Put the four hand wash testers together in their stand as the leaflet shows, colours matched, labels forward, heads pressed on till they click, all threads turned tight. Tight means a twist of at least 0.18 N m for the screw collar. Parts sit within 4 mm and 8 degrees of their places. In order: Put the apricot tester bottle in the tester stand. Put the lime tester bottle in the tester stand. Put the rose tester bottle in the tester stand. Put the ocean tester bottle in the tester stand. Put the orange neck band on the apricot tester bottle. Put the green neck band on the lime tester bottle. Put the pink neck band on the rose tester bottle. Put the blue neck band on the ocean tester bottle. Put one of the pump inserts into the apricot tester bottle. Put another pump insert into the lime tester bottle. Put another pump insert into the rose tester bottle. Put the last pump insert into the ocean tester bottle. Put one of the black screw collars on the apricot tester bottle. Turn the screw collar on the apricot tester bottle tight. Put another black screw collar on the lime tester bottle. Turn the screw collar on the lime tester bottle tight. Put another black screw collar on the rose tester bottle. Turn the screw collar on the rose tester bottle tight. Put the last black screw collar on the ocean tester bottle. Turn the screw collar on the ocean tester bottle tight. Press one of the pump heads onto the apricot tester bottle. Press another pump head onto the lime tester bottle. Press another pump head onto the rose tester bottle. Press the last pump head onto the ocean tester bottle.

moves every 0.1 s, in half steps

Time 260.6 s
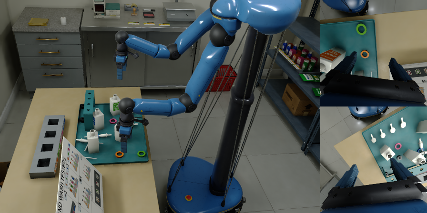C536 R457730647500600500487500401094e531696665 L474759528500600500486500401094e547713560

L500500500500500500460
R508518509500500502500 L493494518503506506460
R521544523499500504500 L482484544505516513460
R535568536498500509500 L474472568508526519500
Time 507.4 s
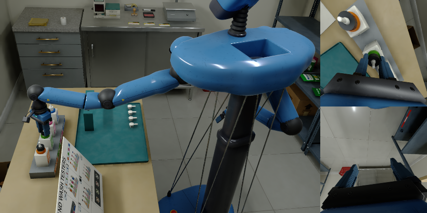C536 R617787627478585547410500457094e669718532 L373755538501600500423501564032e452703544

L500500500504604499500
L500500500502580500500
L500500502502536500500
hold
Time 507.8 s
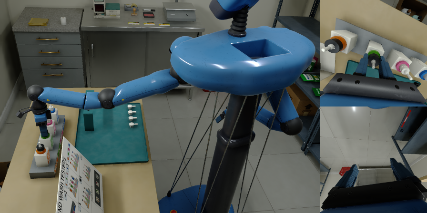C536 R617787627478585547410500457094e669718532 L373755538501600500469500595032e452703544

hold
L502498502500500500513
hold
L500500500
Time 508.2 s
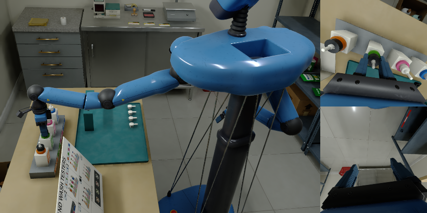C536 R617787627478585547410500457094e669718532 L373755538501600500469501595032e452703544

L500500500502500500500
hold
hold
L500500500500494500500
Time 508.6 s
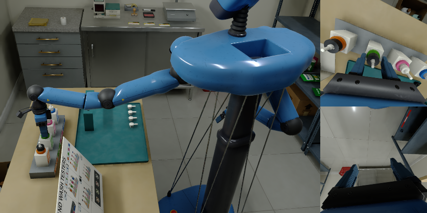C536 R617787627478585547410500457094e669718532 L373755538502600500469500595045e452703544

L500498500500456500500
L500498500498416500500
L500500500498400500500
L500500500498396500500
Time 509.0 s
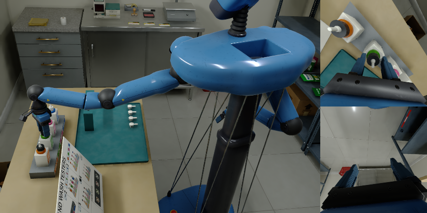C536 R617787627478585547410500457094e669718532 L373755538501600500425501566045e452703544

L500500500498396498500
L500500500500396498500
L500498500498396500500
L502498500498396500500
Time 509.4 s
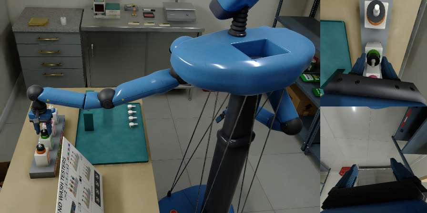C536 R617787627478585547410500457094e669718532 L373755538501600500400501491045e452703544

L502500500498396500500
L500500500498396500500
L500500500500398500500
L500498500500398500500
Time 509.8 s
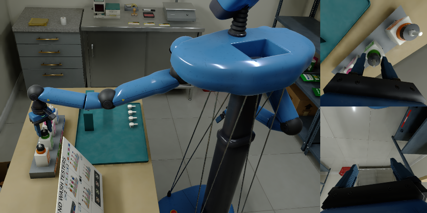C536 R617787627478585547410500457094e669718532 L373755538501600500437501423045e452703544

L500498500498396498500
L500500500498396498500
L500500500498396500500
L502500500498396500500
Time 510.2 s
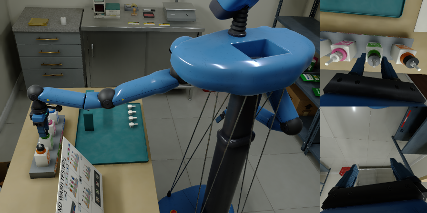C536 R617787627478585547410500457094e669718532 L373755538502600500512499401045e452703544

L502498500500396500500
L500498500500398500500
L500500500498398500500
L500500500498396500500
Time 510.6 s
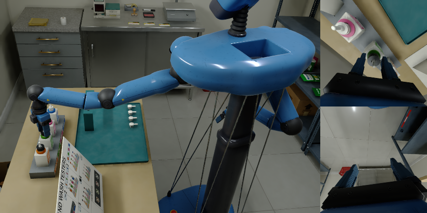C536 R617787627478585547410500457094e669718532 L373755538502600500573499431045e452703544

L500500500498396498500
L500500500498396498500
L500498502498396500500
L500498500498396500500
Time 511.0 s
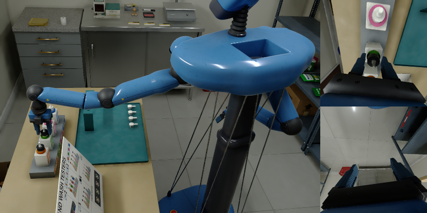C536 R617787627478585547410500457094e669718532 L373755538502600500599498515045e451702544

L500500500498396500500
L500500500498404500500
L500498500500440500500
L500498500
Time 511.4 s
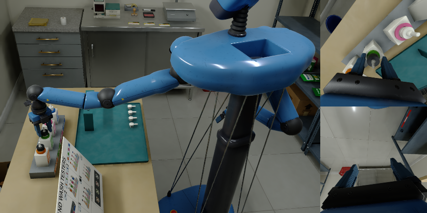C536 R617787627478585547410500457094e669718532 L373755538502600500569498572045e451702544

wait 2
L500500500500500500460
L500500500500500500460
L500498500500500500460
hold
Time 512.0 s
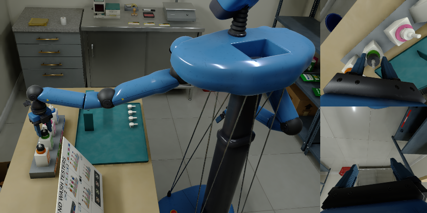C536 R617787627478585547410500457094e669718532 L373755538502600501568498573043e451702544

L500500500500500500460
L500500500500500500490
L500500500500524502490
L500500500500564502490
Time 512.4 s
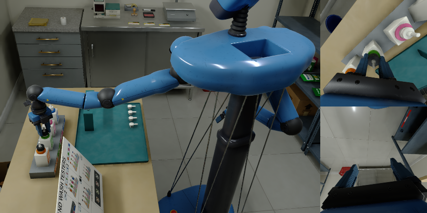C536 R617787627478585547410500457094e669718532 L373755538502600501574498568032e451702544

L500500500502590502500
L500500502502598500500
L500500502502600500500
L500500502504600501500
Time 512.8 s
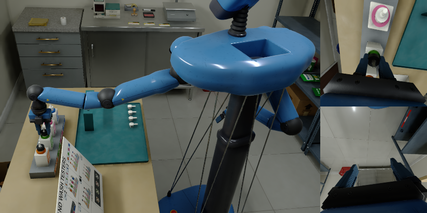C536 R617787627478585547410500457094e669718532 L373755538502600500600498501032e451702544

L500500502504600501500
L500500500504600501500
L500500502504600499500
L500500502504600499500
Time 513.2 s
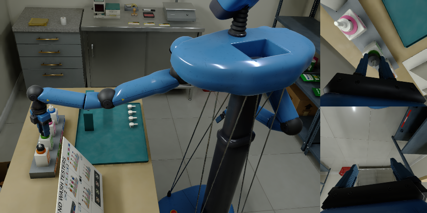C536 R617787627478585547410500457094e669718532 L373755538502600500579499438032e451702544

L500500502504600501500
L500500502504600501500
L498500502504600501500
L498500502504600501500
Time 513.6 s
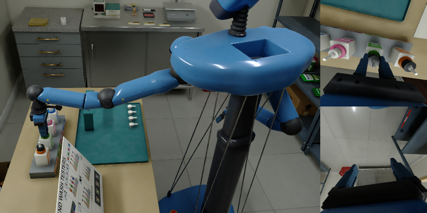C536 R617787627478585547410500457094e669718532 L373755537502600500504500400032e451702544

L500500502504600501500
L501500504504600499500
L501500504504600499500
L501500504506600499500
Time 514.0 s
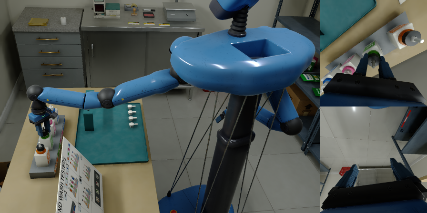C536 R617787627478585547410500457094e669718532 L373755538502600499433501426032e451702544

L503500504506600499500
L503500504504600499500
L502502502504590497500
L502502502504574497500
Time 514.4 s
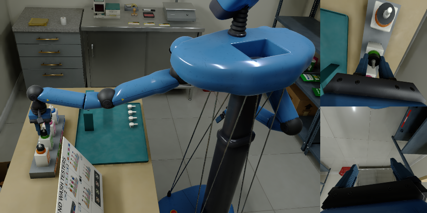C536 R617787627478585547410500457094e669718532 L373755538502600500400502491032e451702544

L502502502504562499500
L504502501502560500500
L502502502502546498500
L502500502502522498500
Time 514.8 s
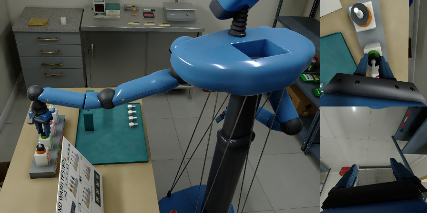C536 R617787627478585547410500457094e669718532 L373756538502600500405502532032e451702544

hold
L502500502
hold
L502500502500504498514
hold
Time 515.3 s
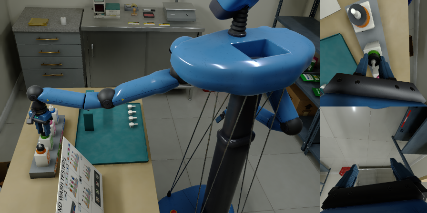C536 R617787627478585547410500457094e669718532 L373756538502600500406502534032e451702544

hold
hold
hold
hold
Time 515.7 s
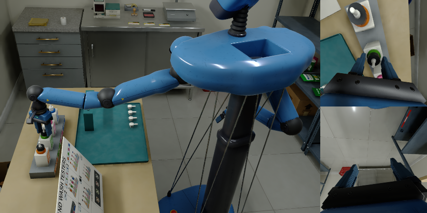C536 R617787627478585547410500457094e669718532 L373756538503600500406502535046e451702544

hold
hold
L500476498500500500508
L500454498500502500500
L500452510495508507500
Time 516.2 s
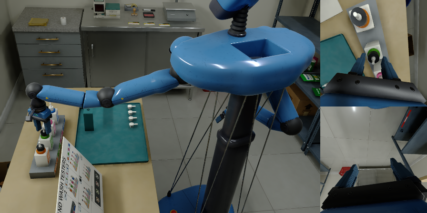C536 R617787627478585547410500457094e669718532 L373752538503600500407502536046e451701544

L504466524488516512500
L516492540481526518500
L526512552476532525500
L534522561473538531500
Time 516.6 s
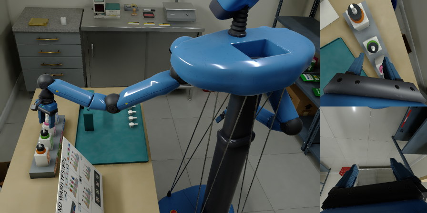C536 R617787627478585547410500457094e669718532 L376748546487598488415495553054e459716551

L538520564470542534500
L536516564470542538500
L530512564471544540500
L528506562467544539500
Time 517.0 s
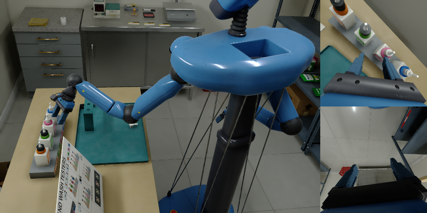C536 R617787627478585547410500457094e669718532 L384751560454586477439488579054e480738560

L526502564464544537500
L526500564462542534500
L528496562457540532500
L527492560453538531500
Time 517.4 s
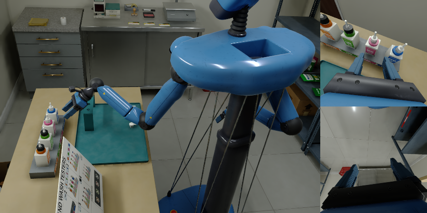C536 R617787627478585547410500457094e669718532 L389751572429566475466499594054e500749563

L529488560451534532500
L530484562451532534500
L531480566453530533500
L538484582465530529500
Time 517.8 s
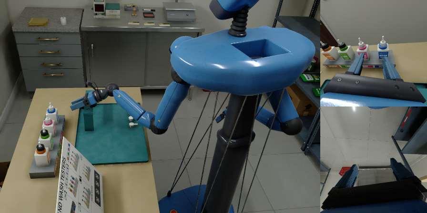C536 R617787627478585547410500457094e669718532 L397747587408533477489533594054e515753562

L547492599484532521500
L556502605513532506500
L564512604539530491500
L567514599551528478500
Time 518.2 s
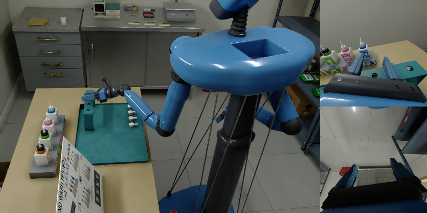C536 R617787627478585547410500457094e669718532 L409747610404527501509526596054e523755560

L569514595553524470500
L571518595552522462500
L568528591545518457500
L534554563526498456500
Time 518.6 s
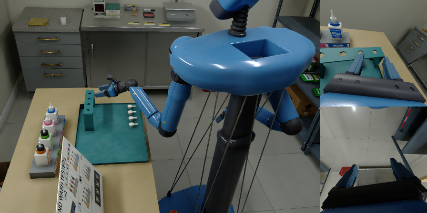C536 R617787627478585547410500457094e669718532 L423750628414543527525489596054e525755560

L495580527504478458500
L463580489485468472500
L446564459473464487500
L448546453475468495500
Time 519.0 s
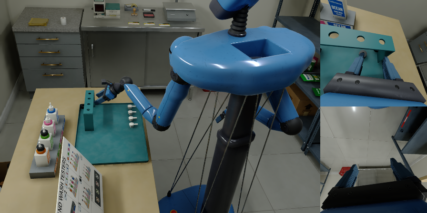C536 R617787627478585547410500457094e669718532 L418767630423564507500489599054e516752569

L460532459479474498500
L475522474486484499500
L488518490
L495512497
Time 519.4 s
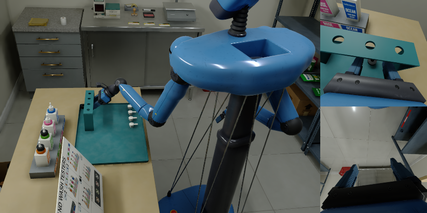C536 R617787627478585547410500457094e669718532 L412773624424564490487500599054e512750573

L498504500
L498502500
hold
hold
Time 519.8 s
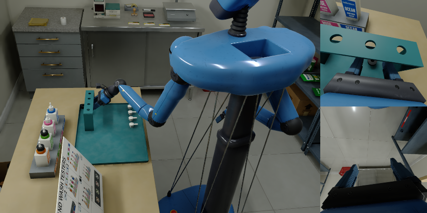C536 R617787627478585547410500457094e669718532 L412774624424564491488500599054e512750573

hold
L496512499
L489524498
L486530499
